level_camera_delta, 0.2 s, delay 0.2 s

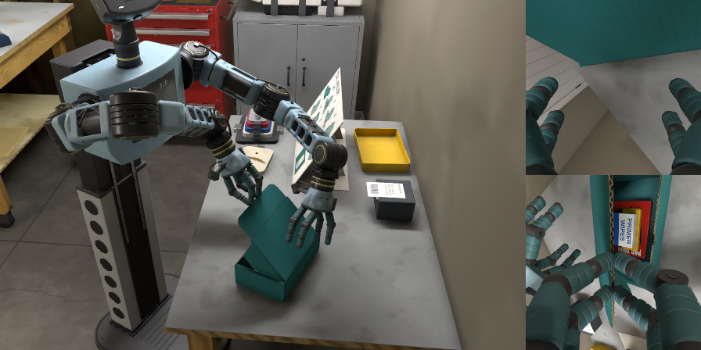R -34 809 1052, 49 83 -27, -72 56 41, 0, tips 19 -5 131, 19 6 131, -19 5 131, -19 -6 131. L 112 878 960, -23 87 -43, 67 46 58, 102, tips 18 59 131, 19 -59 131, -19 -59 131, -19 59 131. Base. Camera 1826, 0 58 82, 100 1 0

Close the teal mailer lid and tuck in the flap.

R500501499500500500500t500504498i500492496m500492496r500509495 L483552477500499500501i500499500m500500500r500501499 B500500500
